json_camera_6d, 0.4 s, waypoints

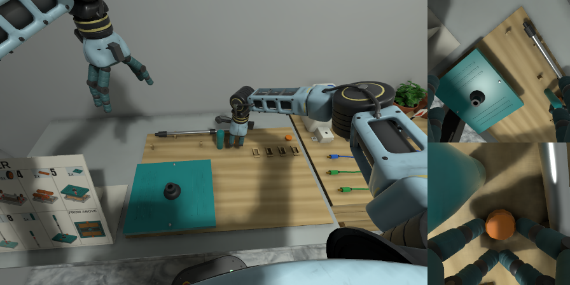R 95 -4 752, 0 62 79, 19 -77 60, 28, tips 18 -20 131, 19 24 131, -19 7 131, -19 -7 131. L -227 -133 457, 0 61 79, 57 -65 50, 112, tips 19 66 131, 19 -66 131, -19 -66 131, -19 66 131. Base. Camera 620, 0 -61 -79
{"right": {"position": [0.095, -0.004, 0.752], "rotation": [-0.981, -0.154, 0.119, 0.195, -0.773, 0.604], "gripper": 0.028, "thumb": [0.018, -0.020, 0.131], "index": [0.019, 0.024, 0.131], "middle": [-0.019, 0.007, 0.131], "ring": [-0.019, -0.007, 0.131]}, "left": {"position": [-0.227, -0.133, 0.457], "rotation": [-0.821, -0.451, 0.349, 0.570, -0.649, 0.504], "gripper": 0.112, "thumb": [0.019, 0.066, 0.131], "index": [0.019, -0.066, 0.131], "middle": [-0.019, -0.066, 0.131], "ring": [-0.019, 0.066, 0.131]}, "base": [0.000, 0.000, 0.000]}

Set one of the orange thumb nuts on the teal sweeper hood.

{"right": {"position": [0.095, -0.007, 0.747], "rotation": [-0.981, -0.154, 0.118, 0.195, -0.775, 0.601], "gripper": 0.009, "thumb": [0.018, -0.011, 0.128], "index": [0.019, 0.009, 0.126], "middle": [-0.019, -0.008, 0.124], "ring": [-0.019, 0.007, 0.124]}, "left": {"position": [-0.227, -0.133, 0.457], "rotation": [-0.821, -0.451, 0.349, 0.570, -0.649, 0.504], "gripper": 0.112, "thumb": [0.019, 0.066, 0.131], "index": [0.019, -0.066, 0.131], "middle": [-0.019, -0.066, 0.131], "ring": [-0.019, 0.066, 0.131]}, "base": [0.000, 0.000, 0.000]}
